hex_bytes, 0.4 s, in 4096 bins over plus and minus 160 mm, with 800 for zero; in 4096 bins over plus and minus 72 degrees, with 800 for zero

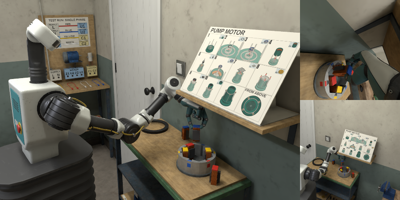R 212 510 1082, 1 91 -41, 96 -12 -24, 26, tips 14 26 124, 24 67 125, 6 67 125, -10 42 56, -22 41 51. Base. Camera 693, 0 33 94, 100 1 0

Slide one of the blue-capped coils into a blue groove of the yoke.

80A8DB9408C37EC922E0A800800800800800800800800800800800800800800800800800800
